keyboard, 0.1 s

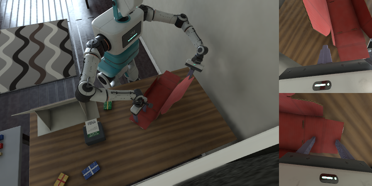R 42 1026 441, 10 99 -7, -57 0 -82, 90. L 405 962 708, -26 86 -44, -80 6 60, 0. Base. Camera 1042, 3 85 52, 100 -3 0

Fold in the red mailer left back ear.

-
